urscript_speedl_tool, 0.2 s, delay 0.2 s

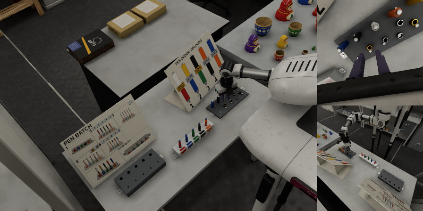R 213 1283 1076, 1 100 0, 92 -1 39, 27. Base. Camera 1362, -10 77 63, 99 13 0

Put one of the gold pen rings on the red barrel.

speedl(in_tool([0.001, -0.002, 0.086, 0.00, 0.00, 0.00]), a=5)
rq_move(193)
set_base([0.000, 0.000, 0.00])
